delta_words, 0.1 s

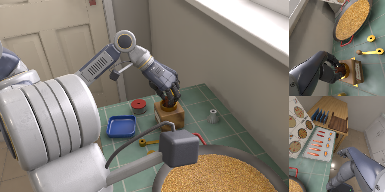R -25 354 94, 25 95 19, 1 19 -98, 96, tips 15 -12 123, 21 106 124, 4 106 125, -13 107 122, -28 104 102. L 34 521 699, 22 94 25, -75 0 66, 17, tips 15 -30 125, 24 -62 126, 6 -63 126, -10 -40 66, -22 -39 59. Base. Camera 633, -5 58 81, 100 8 0

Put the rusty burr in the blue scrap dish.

R right 0 tipaway 0 L right 0 close 15t500499500i500504500m500501499r500500500l500500500 B500500500
